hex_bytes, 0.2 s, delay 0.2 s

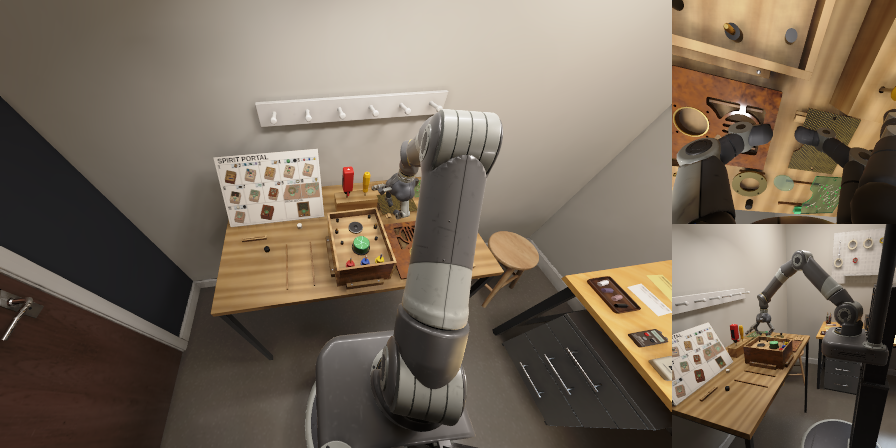R 236 715 668, -6 100 5, -34 -7 94, 26, tips 0 -26 158, 30 125 157, 0 23 160, -30 124 158. Base. Head -5 50. Camera 823, 0 77 64, 100 0 0

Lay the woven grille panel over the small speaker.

7B38AD8B682A7EA8CCD39800800800800800800800800800800800800800800800800800
